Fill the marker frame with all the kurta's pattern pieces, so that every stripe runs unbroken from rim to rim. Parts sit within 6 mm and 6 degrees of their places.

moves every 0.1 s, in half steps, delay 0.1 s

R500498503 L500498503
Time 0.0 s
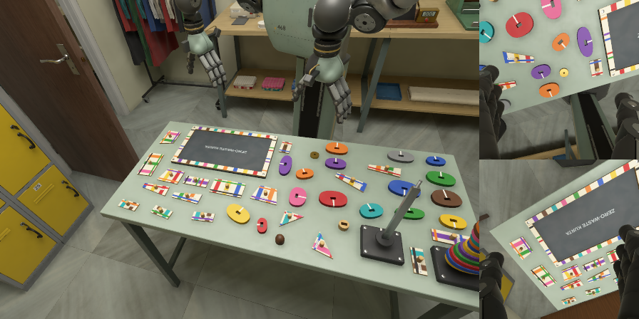C545 R461604459500600500576500435126t500425645i523574647m500574647r477574647e443513531 L546605402501600500425500566126t500576645i523426647m500426647r477426647e619514405

Li500498499r500498499
Li500490495r500490495
Li500486493r500486493
Li500480489r500480489
Li500485491r500485491
Li500487491r500487491
Li500491493r500491493
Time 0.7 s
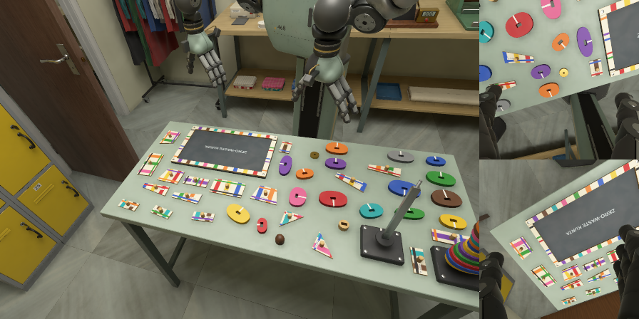C545 R460604459500600500576500435126t500425645i523574647m500574647r477574647e443513531 L546605402501600500425500566126t500576645i523406636m500426647r477406636e619514405

hold
hold
Ri500503499r500503499
Ri500511495r500511495
Ri500517491r500517491
Ri500521487r500521487
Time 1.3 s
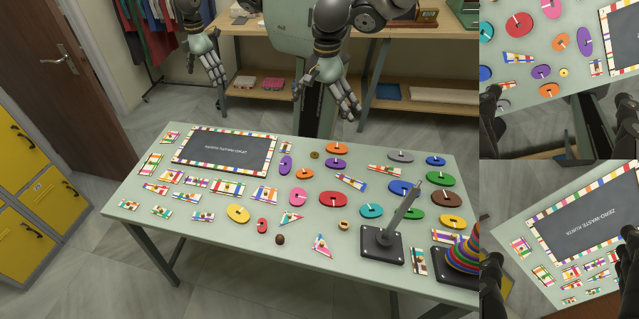C545 R460604459500600500576500435126t500425645i523577645m500574647r477577645e443513531 L546605402501600500425500566126t500576645i523398630m500426647r477398630e619514405

Ri500516489r500516489
Ri500511492r500511492
Ri500507495r500507495
hold
Ri500502498r500502498
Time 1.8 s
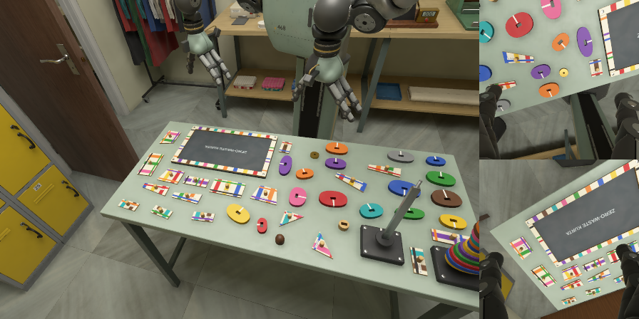C545 R460604459500600500576500435126t500424645i523600631m500574647r477600631e443513531 L546605402501600500425500566126t500576645i523398630m500426647r477398630e619514405

R501496501 L501494501
R501486501i500501499r500501499e500488497 L501484501e497486500
R501470501i500502498r500502498e500472497 L501472501e496472498
R503458503e500460497 L501458504e496460498
R501448504i500504496r500504496e501456499 L501448504e499454501
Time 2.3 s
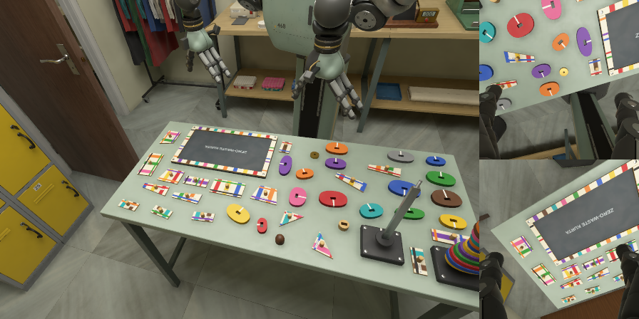C545 R461601459500600500576500435126t500424645i523600632m500574647r477600632e443510531 L546602402501600500425500566126t500576645i523398630m500426647r477398630e619511405

R500450503i500504496r500504496e501458499 L501450504e497456503
R500456503e500460497 L501456501e497460500
R501460501e500460497 L501460501e496460498
R501460501e500460497 L501460501e496460498
R501458501e500460497 L500458503e496458498
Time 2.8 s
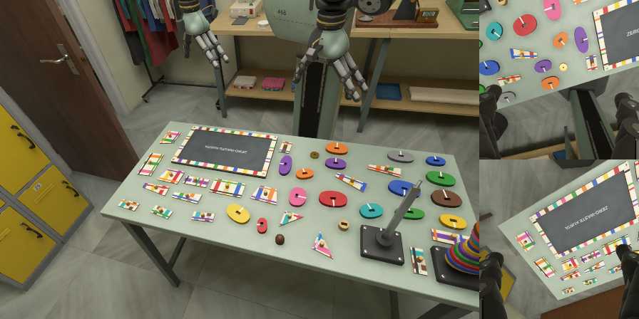C545 R461588459500600500576500435126t500424645i523599632m500574647r477599632e443498531 L546589402501600500425500566126t500576645i523398630m500426647r477398630e619499405

R500458503e499462496 L500458503e496460498
R500460503e499462496 L500460503e496460498
R500460503e499462496 L501460501e496460498
R501460501e500460497 L501460501e496460498
R503458503e500460497 L500458503e496460498
